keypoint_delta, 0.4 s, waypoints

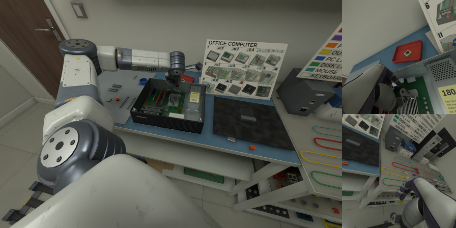R 454 321 -6, 0 100 0, 71 0 70, 37, tips 15 20 124, 24 73 125, 6 73 125, -10 40 66, -22 39 60. L 28 432 585, 1 100 -1, 11 -1 -99, 14, tips 15 -27 125, 15 -67 126, 6 -44 74, -10 -41 66, -22 -39 60. Base. Head 45 48. Camera 508, 0 74 67, 100 0 0

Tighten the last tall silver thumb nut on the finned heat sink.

R501500500496500496502500503t500500500i500500500m500500500r500500499l500500500 L501501500524499520471499481t500500500i500501500m500500499r500500499l500500500 B500500500 E499500
